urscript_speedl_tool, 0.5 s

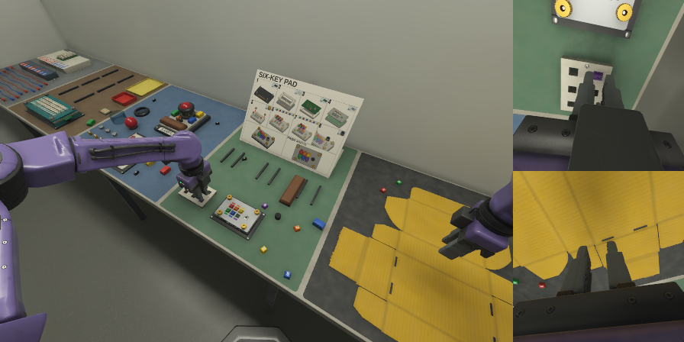R 446 485 195, 0 100 0, -66 0 -75, 24. L -182 581 413, 1 100 0, -52 0 -85, 15. Base. Camera 638, 0 75 66, 100 0 0

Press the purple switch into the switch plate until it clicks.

speedl(in_tool([0.000, 0.000, 0.000, 0.00, 0.00, 0.00]), a=5) # right
rq_move(190) # right
speedl(in_tool([0.003, 0.001, 0.016, 0.01, -0.01, 0.00]), a=5) # left
rq_move(231) # left
set_base([0.000, 0.000, 0.000])
